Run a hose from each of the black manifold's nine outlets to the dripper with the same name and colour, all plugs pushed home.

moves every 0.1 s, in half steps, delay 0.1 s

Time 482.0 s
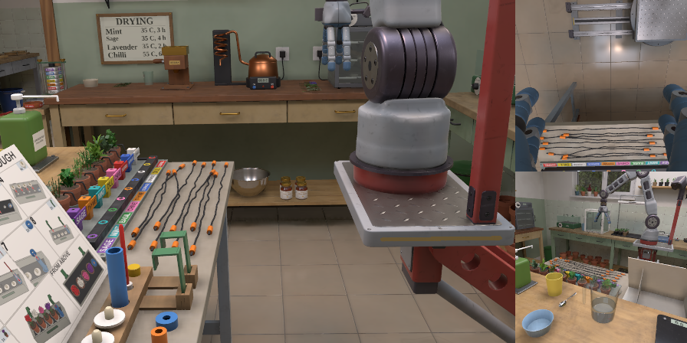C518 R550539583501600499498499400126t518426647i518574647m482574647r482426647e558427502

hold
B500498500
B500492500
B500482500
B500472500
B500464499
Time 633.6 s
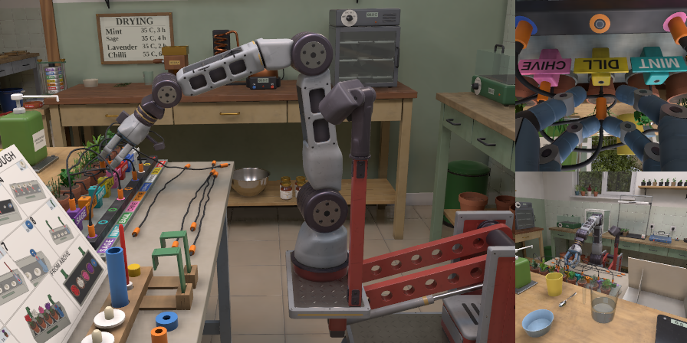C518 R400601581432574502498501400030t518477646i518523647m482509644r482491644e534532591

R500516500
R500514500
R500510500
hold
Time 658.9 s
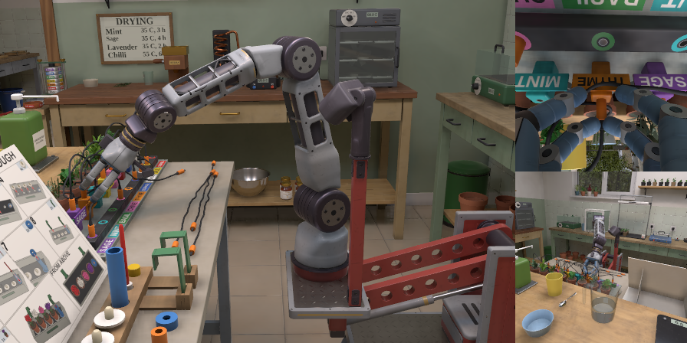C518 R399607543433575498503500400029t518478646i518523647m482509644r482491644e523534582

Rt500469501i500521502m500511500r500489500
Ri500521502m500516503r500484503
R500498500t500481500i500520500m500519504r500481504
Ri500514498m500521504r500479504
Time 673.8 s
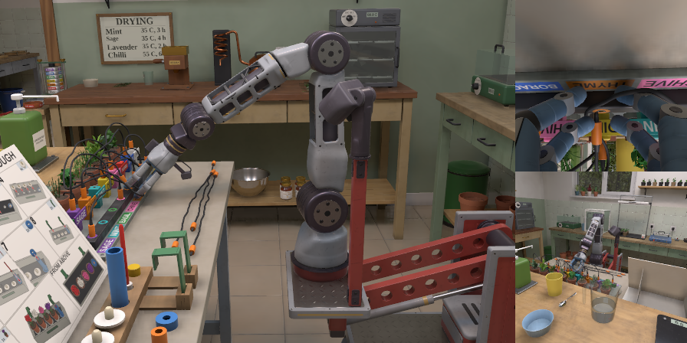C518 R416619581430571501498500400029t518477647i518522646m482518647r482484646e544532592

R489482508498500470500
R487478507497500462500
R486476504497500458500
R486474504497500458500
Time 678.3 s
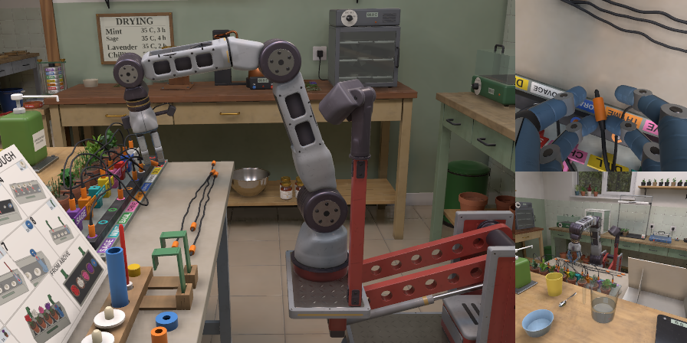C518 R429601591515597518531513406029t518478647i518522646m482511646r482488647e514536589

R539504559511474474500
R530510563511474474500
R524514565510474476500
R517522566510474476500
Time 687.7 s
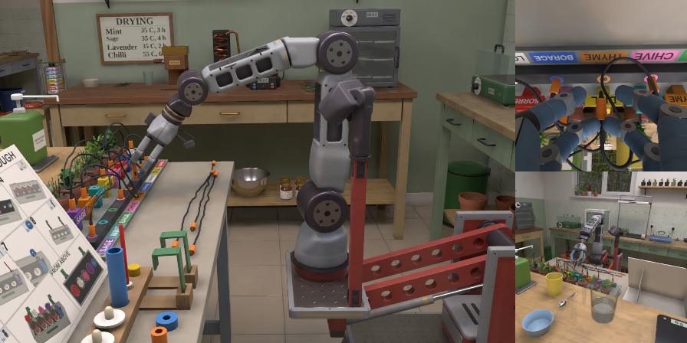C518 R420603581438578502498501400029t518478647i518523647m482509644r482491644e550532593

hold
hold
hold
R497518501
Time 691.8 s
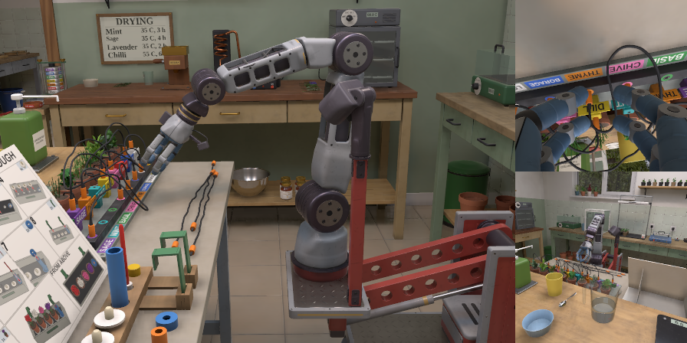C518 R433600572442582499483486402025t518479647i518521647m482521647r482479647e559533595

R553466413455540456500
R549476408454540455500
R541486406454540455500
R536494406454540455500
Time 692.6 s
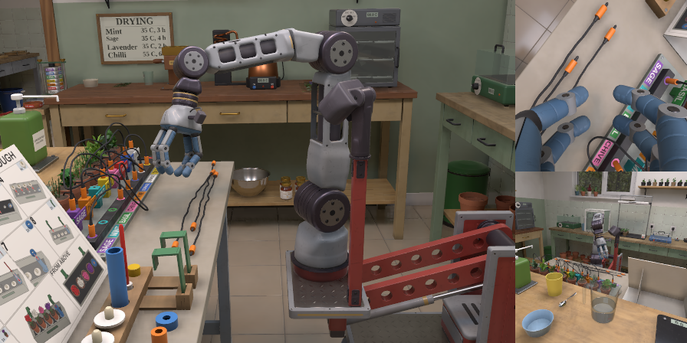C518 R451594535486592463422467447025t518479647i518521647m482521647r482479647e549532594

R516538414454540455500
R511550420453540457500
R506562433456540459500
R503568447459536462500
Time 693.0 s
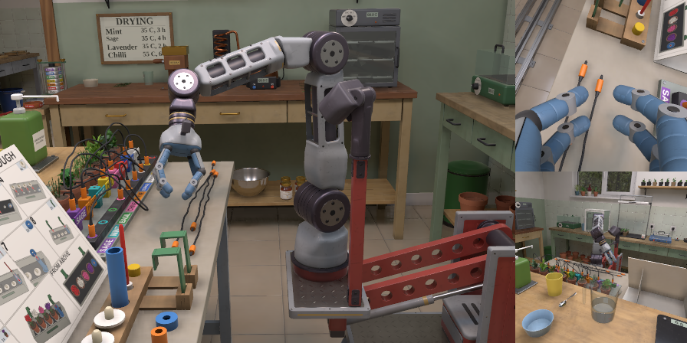C518 R455601517498578438404482480025t518479647i518521647m482521647r482479647e542532591

R499564468469530470500
R497552485477522479500
R497530496488512489500
hold
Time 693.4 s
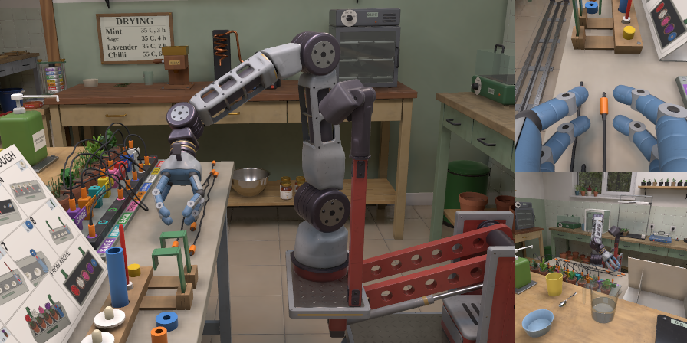C518 R455612511499565424400499500025t518479647i518521647m482521647r482479647e537532589

R500502500498500499500
hold
hold
R498506495t500504500i500496500m500496500r500504500
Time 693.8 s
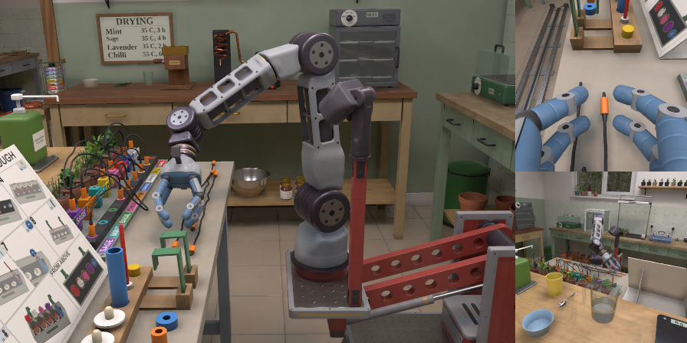C518 R455613511499564423400500501025t518479647i518521647m482521647r482479647e536532589

R497510489t500505500i500495500m500495500r500506500
R495514488t500505500i500495500m500495500
R497512489t500505499i500493498m500493498r500507498
R497512489t500513495i500480492m500480492r500519492
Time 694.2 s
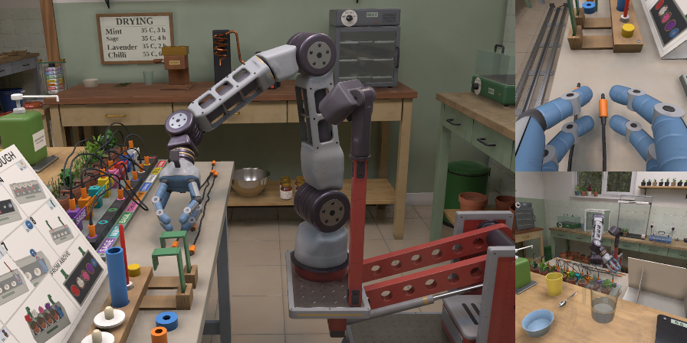C518 R454615509499564423400500501016t518484647i518516647m482516647r482485647e534533588

R498512492t500501500i500499500m500499500r500501500
R497514494t500497501r500496502
R498514495m500508503
R498518495501500498500
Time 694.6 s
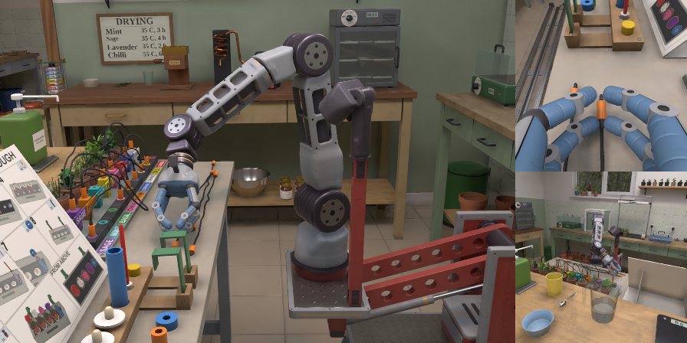C518 R454618508499564423400500501009t518487646i518512646m482512646r482488646e532533587

R500522496
R500522496
R501516498
R500508500
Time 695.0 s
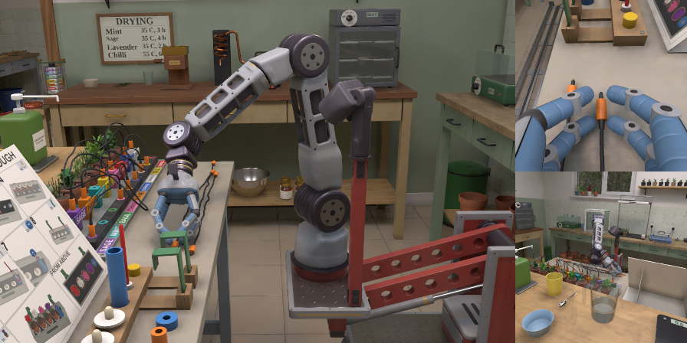C518 R454622507500564423400501501013t518485646i518514646m482514646r482486647e529533586

R500506500
Rr500499500
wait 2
Rt500492500i500509500m500481491r500519491
hold
Rm500484492r500516492
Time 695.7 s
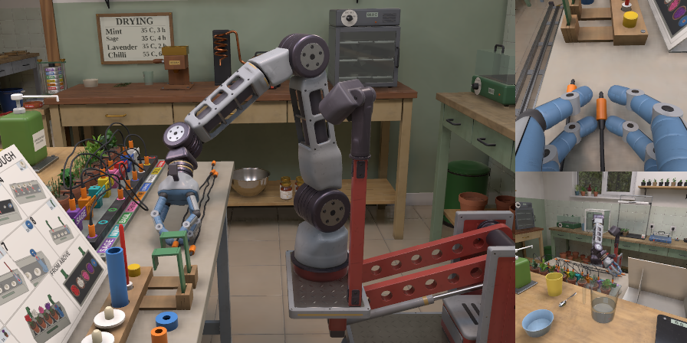C518 R454622507500564423400501501020t518482646i518517646m482509644r482491644e529533586

Rm500489495r499511495
Rr499510496
Rr498510496
Rr498509496
Rr498509496
Rr498508497
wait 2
R498488499
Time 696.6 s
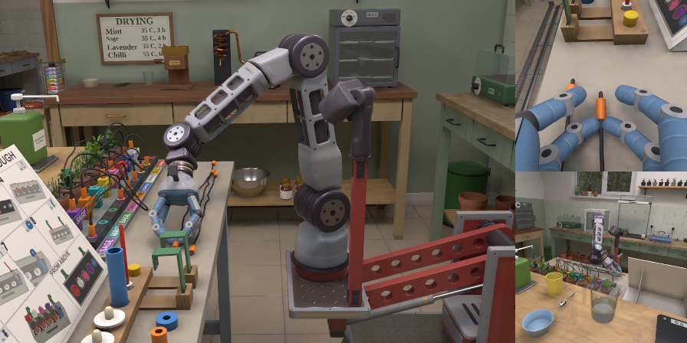C518 R454622507500564423400501501030t518477646i518523646m482509644r482491644e529533586

R496472500501498503500
R492448498506490510500
R488436496515482519500
R480428491525470529500
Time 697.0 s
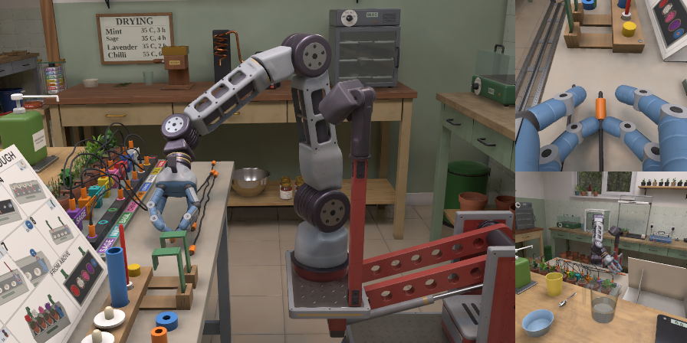C518 R452614506500568426400495494030t518477646i518523646m482508644r482490644e532533587

R474430489532462537500
R463436489536458544500
R458440489537456545500
R451448490537456545500
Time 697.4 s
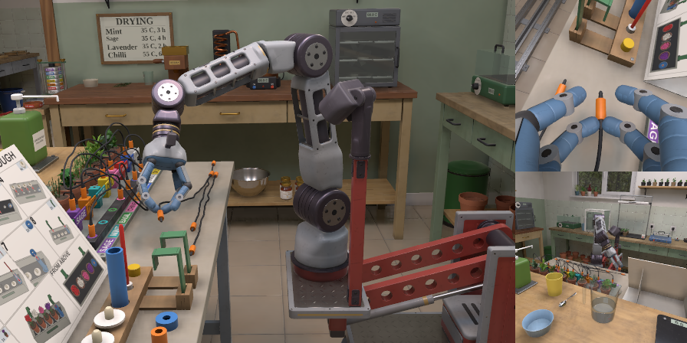C518 R447602505498581442409475468030t518477646i518523646m482508644r482490644e531533585

R448454491536456544500
R443460492536456544500
R440468493536456544500
R436476493537458545500
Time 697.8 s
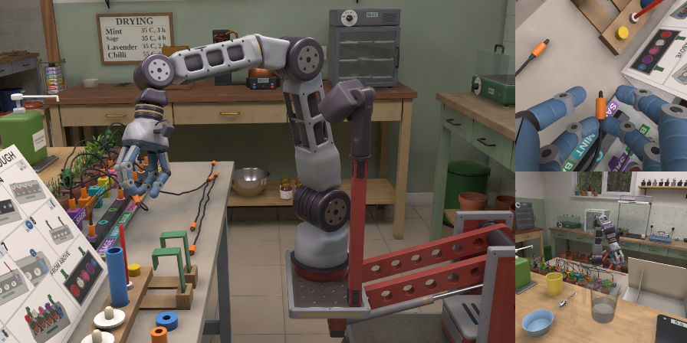C518 R434593504485592464438463431030t518477646i518523646m482508644r482490644e523535578

R432482496536458547500
R428488496536456547500
R426496499536456544500
R424506498536456544500
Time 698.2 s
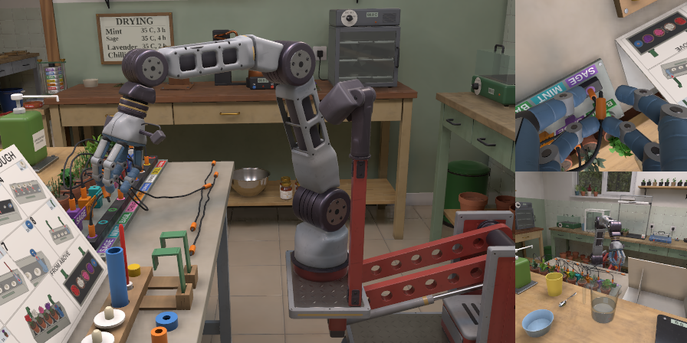C518 R421590503467592478470468410030t518477646i518523646m482508644r482490644e519537574

R425516501536458544500
R428526503534460543500
R434534506531464539500
R448536504524470531500
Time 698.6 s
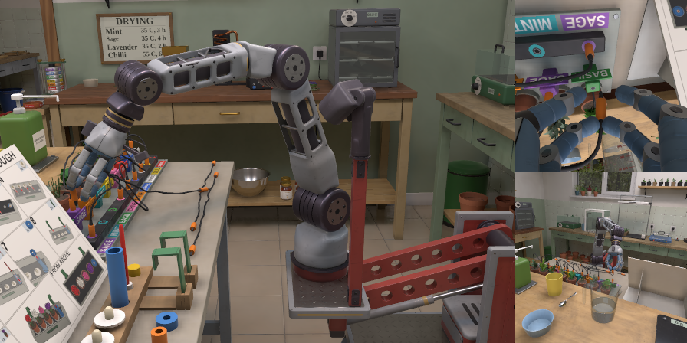C518 R404594504444582487508490401030t518477646i518523646m482508644r482490644e514539569

R464530504517478523500
R483518502509488514500
hold
hold
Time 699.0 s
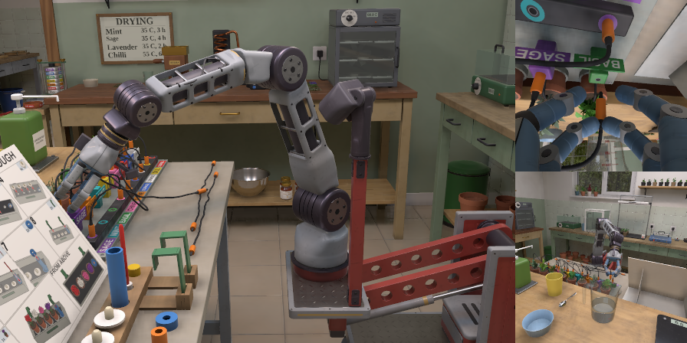C518 R399598504437577487520499402030t518477646i518523646m482508644r482490644e513539569

hold
hold
hold
hold
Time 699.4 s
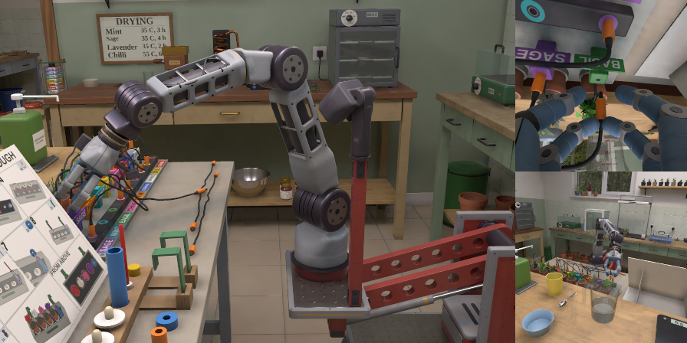C518 R399598505437577487519499402030t518477646i518523646m482508644r482490644e514539569

hold
R498514504503500504500
R495528504
R496530503503500504500
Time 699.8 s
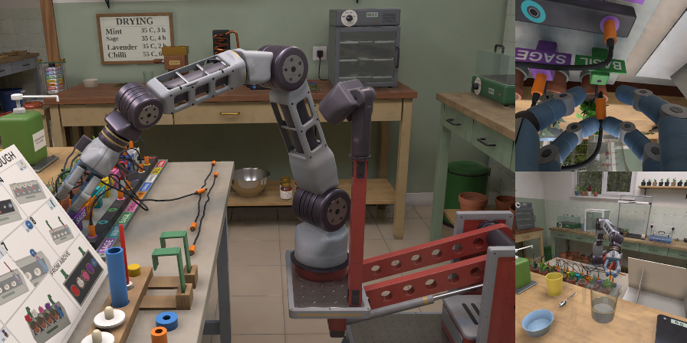C518 R399600505436576488519500402030t518477646i518523646m482508644r482490644e514539569

R499522502
R502514501
R500514500
hold
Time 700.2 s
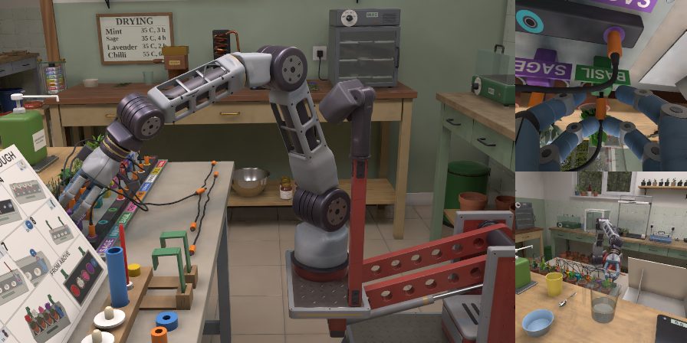C518 R398604505435575488519501402030t518477646i518523646m482508644r482490644e513539569

R500506500
hold
hold
R497510501
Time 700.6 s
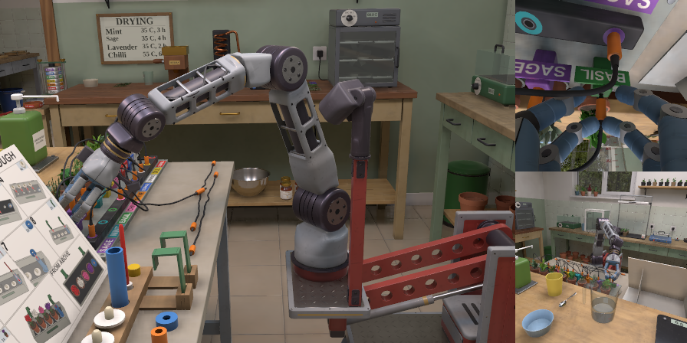C518 R398604505435575488519501402030t518477646i518523646m482508644r482490644e513539569

R496516500
R497524501
R498528499
R500532500
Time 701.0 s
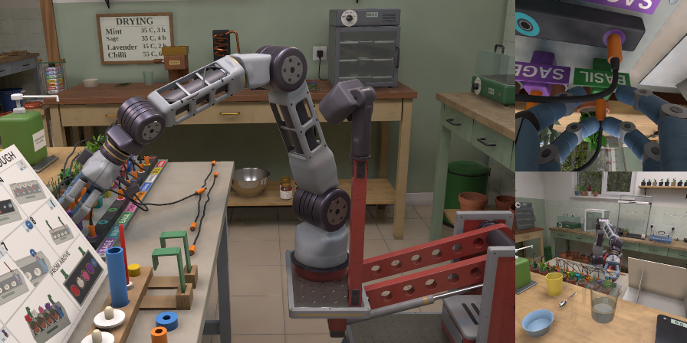C518 R398606505434574488519501402030t518477646i518523646m482508643r482490644e513539569

R499536502
R499534502
hold
hold
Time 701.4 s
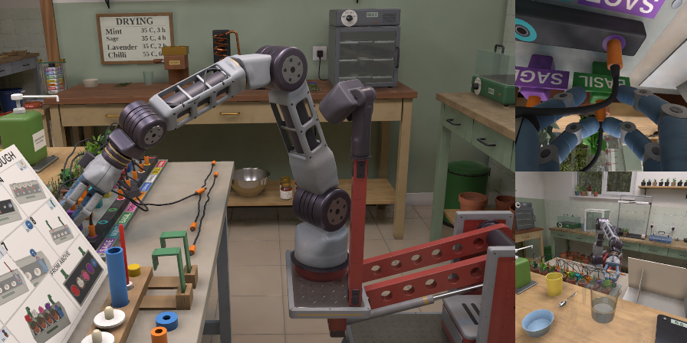C518 R398607505434574487520501402030t518477646i518523646m482508643r482490643e513539569

R499510502
R499496502
R497494501
hold
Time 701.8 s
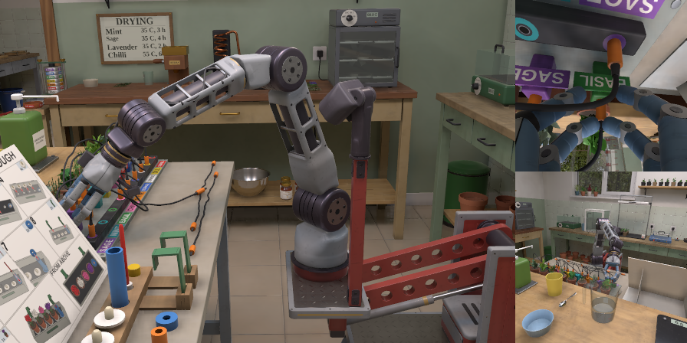C518 R398607505435575488519501402030t518477646i518523646m482508643r482490644e513539568

Rr500510496
hold
hold
Rt500478500i500517501m500510499r500490499
Rt500470500i500521502m500513501r500487501
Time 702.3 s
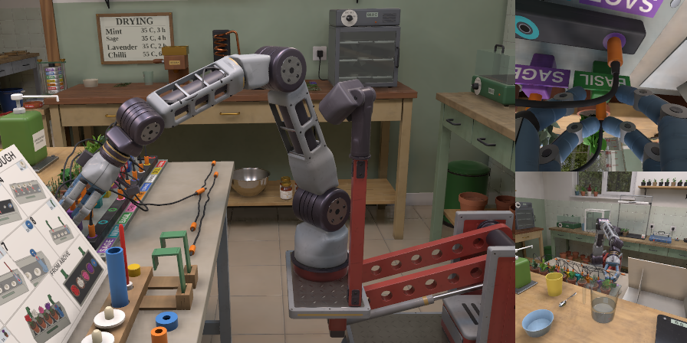C518 R398607505435575488519501402035t518474647i518525647m482509643r482490644e512539568

Ri500521501m500516503r500484503
Ri500519499m500521505r500480504
Rm500522504r500479503
Rm500521502r500480501
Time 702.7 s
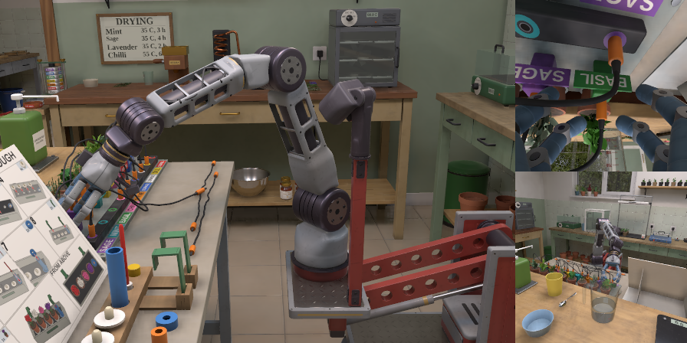C518 R398606505435575488519501402083t518448646i518547648m482527647r482472647e512539568

Ri500503499m500519499r500481499
Rm500515498r500485498
Rr500490499
hold
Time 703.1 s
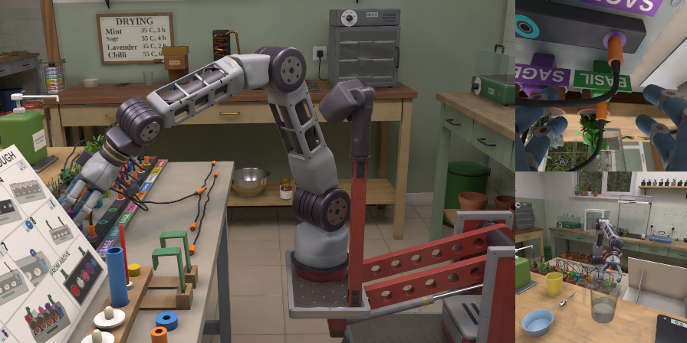C518 R398606505435575488519501402089t518448646i518552647m482549647r482451647e512539568

Rm500502500
hold
hold
R518484505t500507500i500496500m500496500r500503500
R536464513t500510500i500493500m500492500r500507500
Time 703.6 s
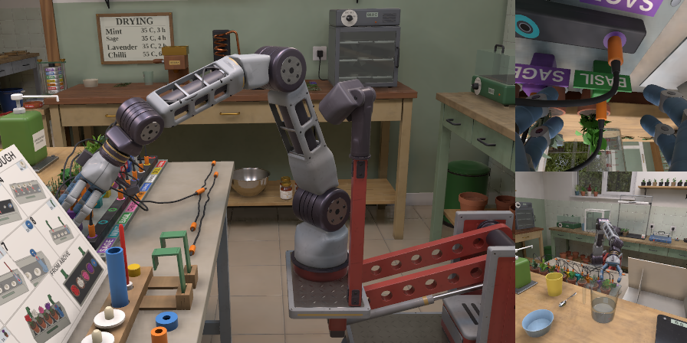C518 R398606505435575488519501402089t518448646i518552646m482552647r482448647e513539569

R560442527503498495500t500512500i500490500m500489500r500510500
R575438542507496488500t500508500i500488500m500488500r500511500
R586436564513494475500t500505500i500488500m500488500r500512500
R589446579520490463500t500503500i500488500m500488500r500512500
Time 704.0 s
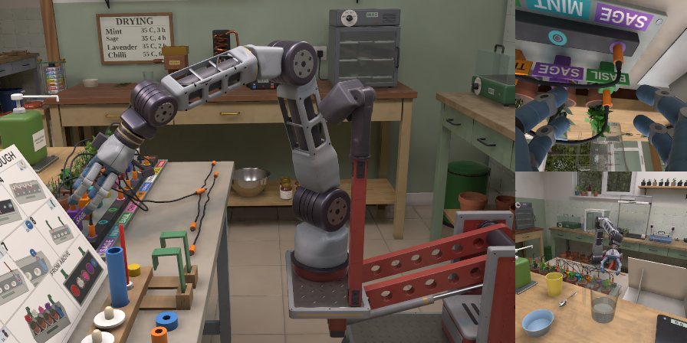C518 R408597510438578489521502402068t518459646i518543646m482543647r482457647e522536575

R585458592525486452500t500505500i500488500m500488500r500512500
R580470601527482444500t500507500i500488500m500488500r500512500
R575486606529482441500t500510500i500488500m500488500r500512500
R569496609531482442500t500511500i500495500m500495500r500505500
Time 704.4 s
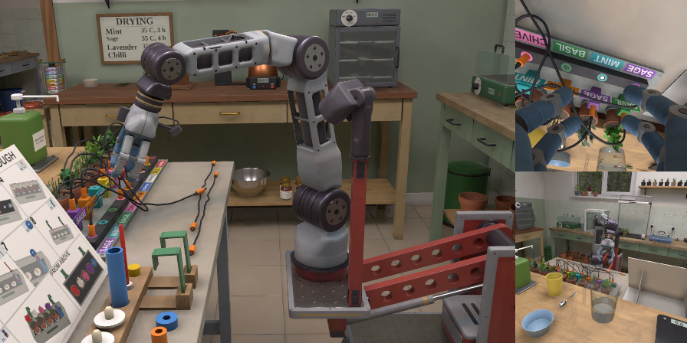C518 R426588528464593497531509405049t518465646i518530647m482529647r482470647e528534582

R564508609531482442500t500512500i500495500m500495500r500505500
R559518611532482440500t500504499i500493498m500493498r500508498
R555530610532484440500t500515495i500474490m500474490r500527490
R549538608534484441500t500501500i500499500m500499500r500501500
